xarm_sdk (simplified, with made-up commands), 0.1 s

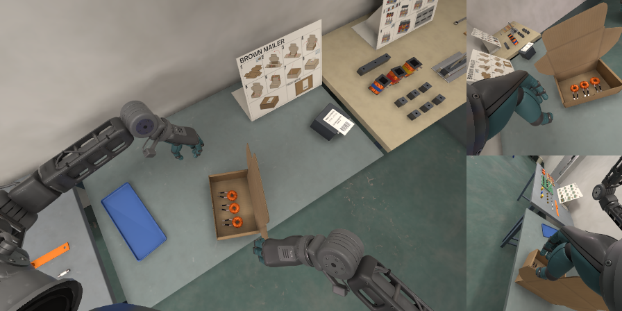R 247 -78 1043, 15 10 -98, -57 82 0, 28, tips 15 25 124, 21 69 125, 4 69 126, -12 69 122. L 392 278 1037, -21 1 -98, -71 69 16, 31, tips 15 -24 124, 21 -70 125, 4 -71 125, -13 -70 121. Base. Head 26 69. Camera 210 25 1737, 33 16 -93, 44 -90 0
right.set_servo_cartesian([247.2, -78.3, 1043.0, 180.0, 10.2, -145.1])
right.set_gripper_position(250)
right.move_thumb(15.0, 25.3, 124.3)
right.move_index(21.3, 68.6, 125.2)
right.move_middle(4.1, 68.6, 125.5)
right.move_ring(-12.2, 68.9, 121.8)
left.set_servo_cartesian([392.4, 278.1, 1037.0, 170.9, -8.0, -133.0])
left.set_gripper_position(278)
left.move_thumb(15.0, -23.9, 124.2)
left.move_index(21.2, -70.1, 125.2)
left.move_middle(4.0, -70.5, 125.2)
left.move_ring(-12.8, -69.8, 121.4)
base.move(0.0, 0.0, 0.0)
head.move(25.9, 68.7)

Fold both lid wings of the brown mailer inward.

right.set_servo_cartesian([247.8, -78.7, 1042.9, 179.9, 10.2, -145.1])
right.move_thumb(15.1, 25.4, 124.7)
right.move_index(20.8, 68.6, 125.3)
right.move_middle(4.1, 68.8, 125.3)
left.set_servo_cartesian([426.6, 234.9, 1039.0, 170.8, -8.4, -135.5])
left.set_gripper_position(247)
left.move_thumb(15.0, -26.9, 124.2)
left.move_index(20.9, -68.6, 125.0)
left.move_middle(4.0, -69.7, 125.0)
left.move_ring(-12.8, -68.8, 121.4)
base.move(0.1, 0.0, 0.0)
